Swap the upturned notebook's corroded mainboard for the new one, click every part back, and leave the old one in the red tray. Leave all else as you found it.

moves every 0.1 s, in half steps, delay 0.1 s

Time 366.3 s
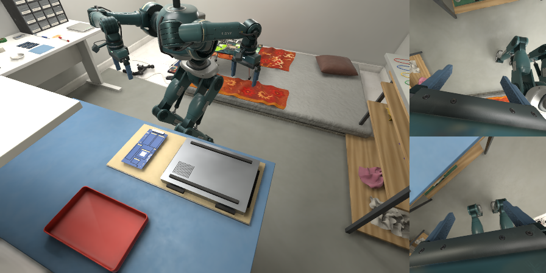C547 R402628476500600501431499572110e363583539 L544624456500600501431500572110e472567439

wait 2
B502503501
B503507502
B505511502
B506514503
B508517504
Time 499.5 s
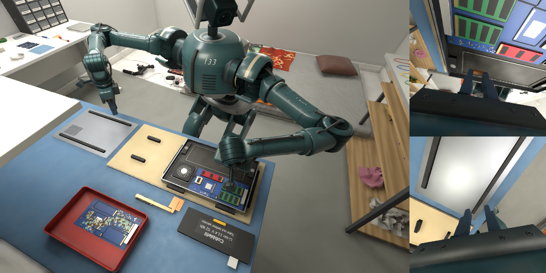C547 R404640419500600500464500593030e383587491 L526646353519588543409500541021e588601348

L438502417498502499500e423492467
L445506425e426482473
L454510438
L470514457497500501500
L486516478
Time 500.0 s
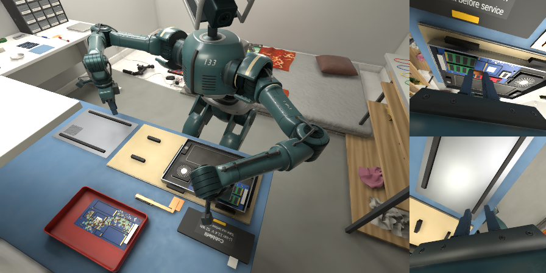C547 R404640419500600500464500593030e383587491 L510647332520588543409500541021e568599340

L495508491
hold
L500500500
hold
L500502500
L500504500
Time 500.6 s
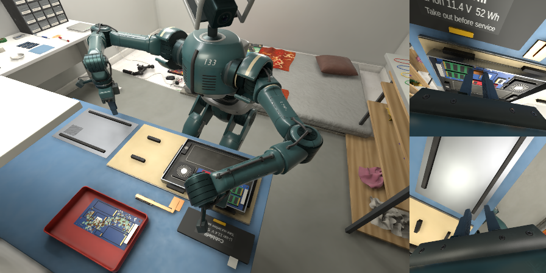C547 R404640419500600500464500593030e383587491 L508649329519589542409500541021e565600339

L500508500
L500512500
L500512500
L500510500
L500508500
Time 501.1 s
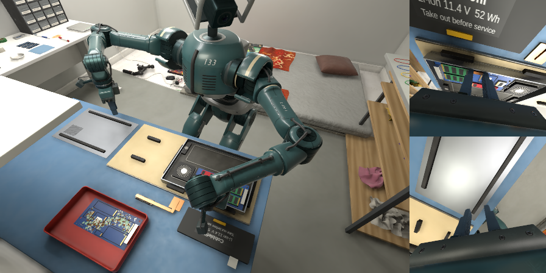C547 R404640419500600500464500593030e383587491 L508651329519589542409500541021e565601339

L500510500
L500514500
L500518500
L500520500
hold
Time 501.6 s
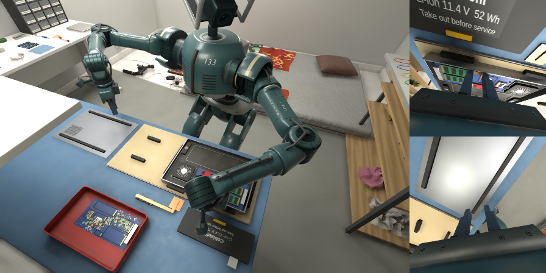C547 R404640419500600500464500593030e383587491 L508651329520588542409501542021e565601339

L501520498
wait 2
L500512500499498502510
L500506500498498504508
L500504500
hold
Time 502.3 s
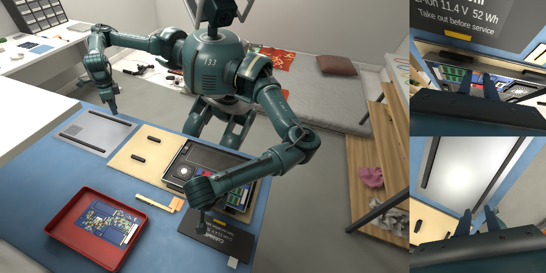C547 R404640419500600500464500593030e383588491 L507651330519588542409500542028e565601339

L504504497500500500500
hold
hold
hold
L502494501
L500482500
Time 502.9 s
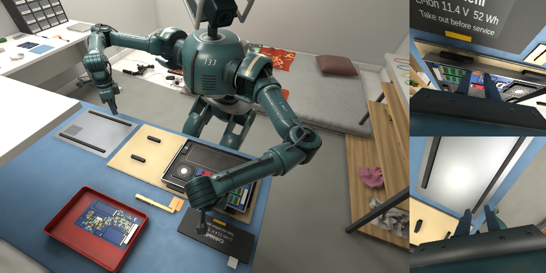C547 R404640419500600500464500593030e383587491 L507651329519589542409500541029e565601339

L488472497493500505500
L471468495485500508492
L445476489473500514500
L420488486464500518500e479484497
L407498482461500521500e467484495
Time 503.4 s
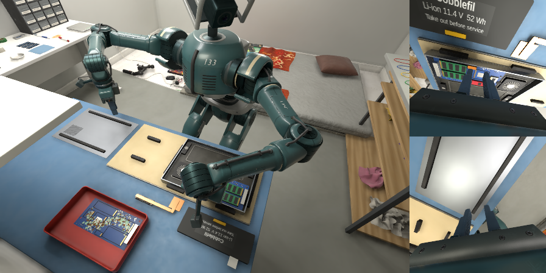C547 R404640419500600500464500593030e383587491 L501645328513594532409499541021e564599339

L404508483461500521500
L418526485470500517500
L438538490481500511500
L468540493
L488534497
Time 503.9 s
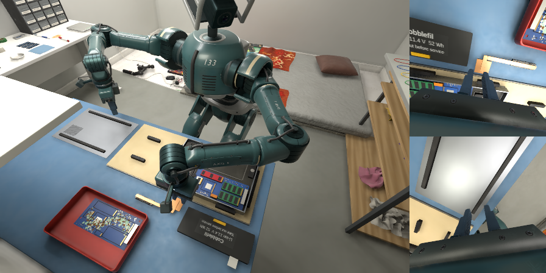C547 R404640419500600500464500593030e383588491 L479649324498600504409496542021e554598338

L498520499
hold
hold
hold
L496502503499498502500
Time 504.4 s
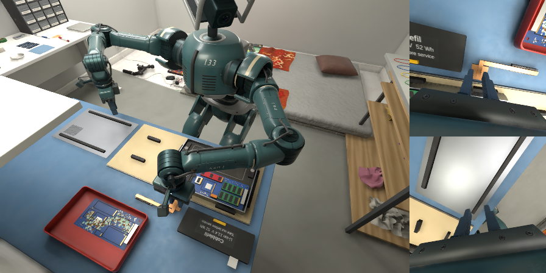C547 R404640419500600500464500593030e383588491 L477654324497600503409496542021e553600338

L494506504
L495512502498498499500
L497516501
L500514500
L501510498
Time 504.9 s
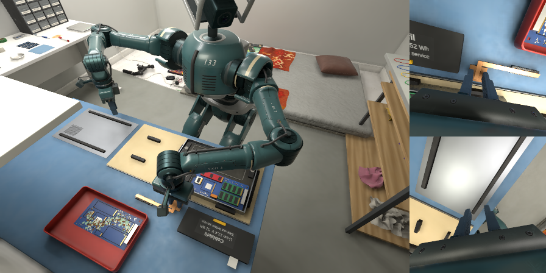C547 R404640419500600500464500593030e383588491 L476657325497600502409496540021e553601338

L501506498
hold
hold
L500502500500500500479
hold
hold
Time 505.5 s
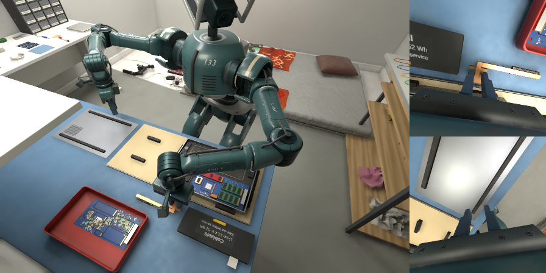C547 R404640419500600500464500593030e383588491 L476658325497600502409496540013e553602338

hold
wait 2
L502496501
L502486501
L502470501
L503454504
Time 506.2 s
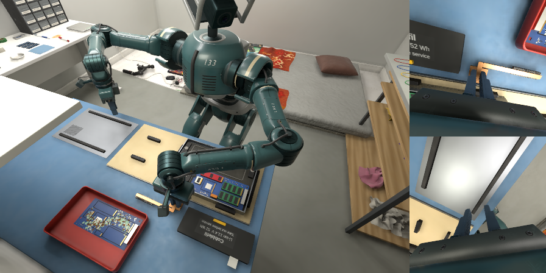C547 R404640419500600500464500593030e383588491 L477656325497600502409496540009e553601338

L519446511501500498500
L544446523e539476503
L566458534499502497500e567480508
L580480541e578488513
L580498541
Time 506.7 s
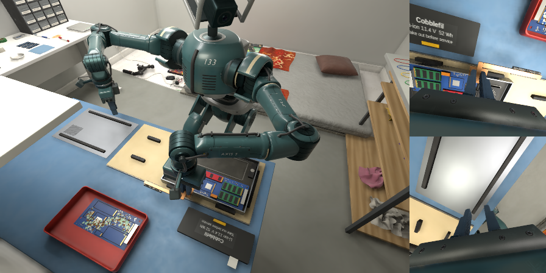C547 R404640419500600500464500593030e383587491 L488643330498600501409498541009e561596338

L573508537502500496500
L557514530
L536520517
L516518508
hold
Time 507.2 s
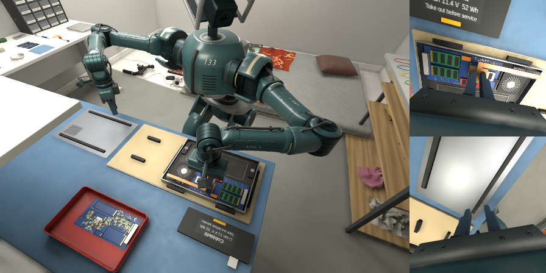C547 R404640419500600500464500593030e383588491 L503647337500600501409500541009e578597343

hold
hold
L501502498
L503506499
L502514501
L500520500
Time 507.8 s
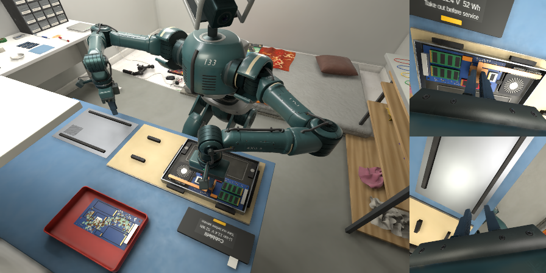C547 R404640419500600500464500593030e383588491 L503648338500600501409500541009e579598343

L500520500
L500516500498500499500
L500512500
L500514500
L500520500
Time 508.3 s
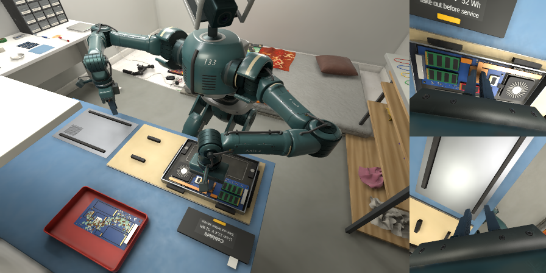C547 R404640419500600500464500593030e383587491 L503652338500600500409500541009e579599343

L500524500
L500526500
hold
hold
L500514500503500499511
L500506500
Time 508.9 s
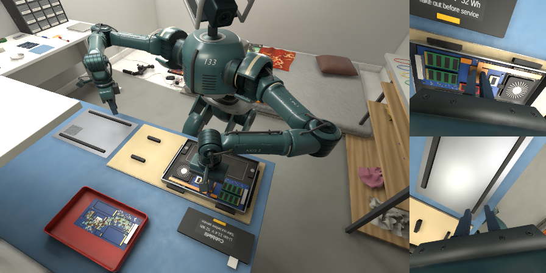C547 R404640419500600500464500593030e383588491 L503652338500600500409500541009e579599343

L500504500
L496504503
L496504503500500500500
hold
L499504502
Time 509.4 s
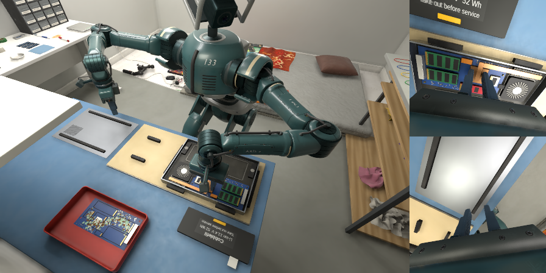C547 R404640419500600500464500593030e383588491 L503652337501600500409500541020e579599343

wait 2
L499492502
L499482502500504500500
L501476494500514500500
L502476486500526500540
L502480472500540500540
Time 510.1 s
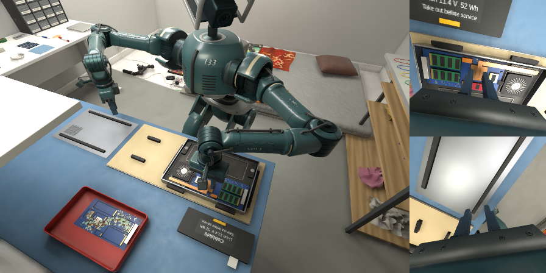C547 R404640419500600500464500593030e383588491 L504648337501600500412500547020e579598343

L505486462500552500540
L507492459500558500540e496490500
L506496461500562500540
L505496458500562500538
L506498454500562500500
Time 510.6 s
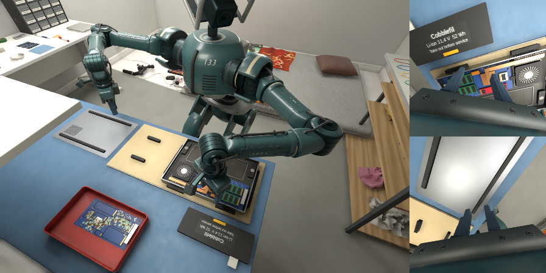C547 R404640419500600500464500593030e383588491 L505645327500600501446500584063e578597343

L506500450500562500500
L506500450500562500500
L506502452498562499500
L506504454498562499500
L506506461500560500500
